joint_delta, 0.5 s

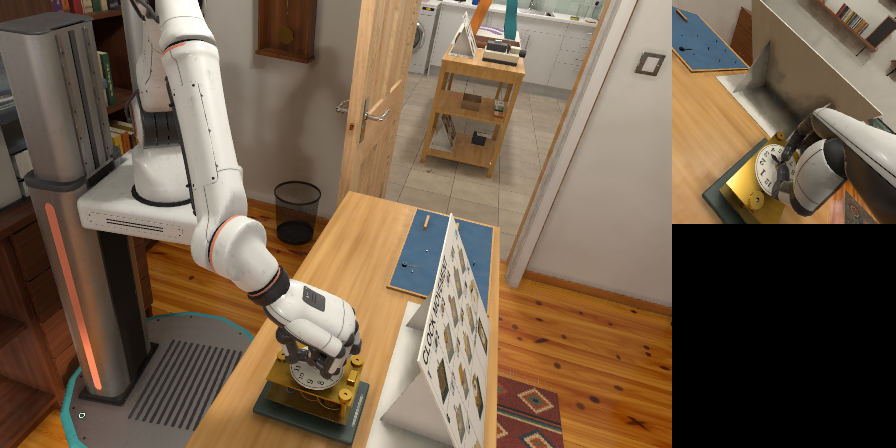R joints 55 29 110 52 44 -124, 489 -383 905, 4 0 -100, 99 10 4, 1, tips 24 49 154, 26 79 156, 9 64 89, -14 61 79, -31 59 73. Torso joints 564. Base. Camera 521 -917 1537, -5 84 -54, 99 13 10

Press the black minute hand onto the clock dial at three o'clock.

R500500500501499499512t501492500i499511500m500499512r500496511l500498506 B500500500
